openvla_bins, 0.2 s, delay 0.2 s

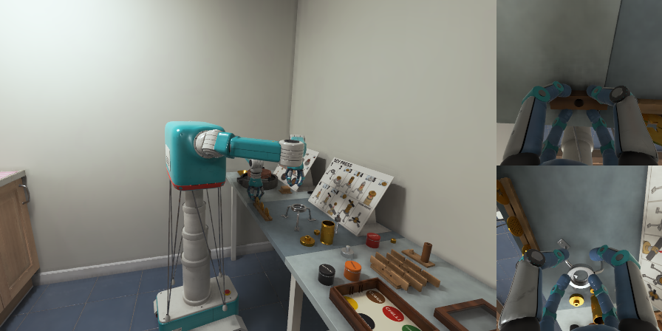R 234 90 1220, -3 97 23, 77 17 -62, 40, tips 0 -27 123, 27 0 123, 0 27 123, -27 0 123. L 42 191 1422, -2 97 24, 90 12 -42, 32, tips 0 23 124, 23 0 124, 0 -23 124, -24 0 124. Base. Camera 532, 2 -97 -23

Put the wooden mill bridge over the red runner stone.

128 128 128 128 128 128 80 128 128 128 128 128 128 128 128 128 128 128 128 128 128 128 128 128 128 29 128 128 128 129 128 128 128 128 128 127 128 128 128 128 128
